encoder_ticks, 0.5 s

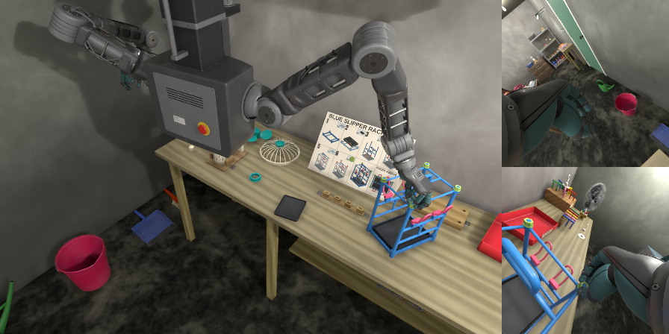R joints -1 135 -62 121 65 -40 140, 186 -691 294, 0 0 -100, -26 -97 0, 10, tips 17 34 124, 23 58 124, 6 61 125, -10 43 55. L joints 42 144 -54 140 108 -101 166, 113 523 453, -1 1 -100, 95 -30 -1, 26, tips 15 -26 124, 24 -68 126, 6 -67 125, -10 -40 66. Torso joints 516. Base. Camera -733 -682 1078, 64 44 -63, 55 -84 -3
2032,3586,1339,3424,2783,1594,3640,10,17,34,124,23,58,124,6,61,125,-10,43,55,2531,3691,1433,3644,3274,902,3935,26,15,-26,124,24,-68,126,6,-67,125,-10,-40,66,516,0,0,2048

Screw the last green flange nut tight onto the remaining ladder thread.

2052,3598,1307,3441,2697,1637,3630,25,16,26,124,23,66,125,6,67,125,-10,41,63,2532,3691,1433,3644,3274,902,3935,27,15,-25,124,24,-68,126,6,-68,125,-10,-41,65,516,0,0,2048
